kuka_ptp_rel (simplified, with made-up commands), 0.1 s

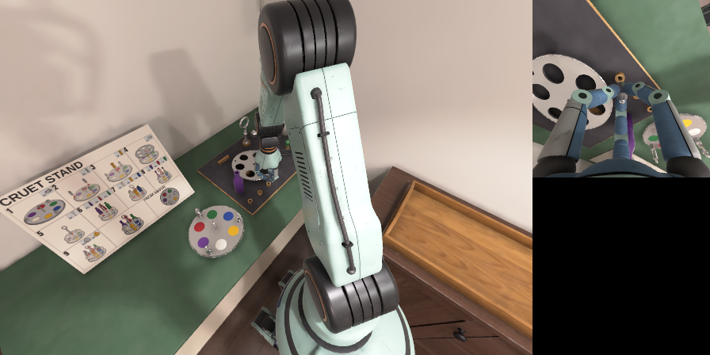R joints 33 26 116 9 31 -147, 349 -238 871, 0 0 -100, -30 95 0, 7, tips 0 -11 146, 11 5 147, -10 5 147. Torso joints 261. Base. Camera 23 152 1504, 41 -47 -78, -76 -65 0

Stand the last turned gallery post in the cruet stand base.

PTP_REL {A1 -2.23, A2 -2.10, A3 2.28, A4 -0.43, A5 -0.34, A6 2.56}
GRIP(0.0)
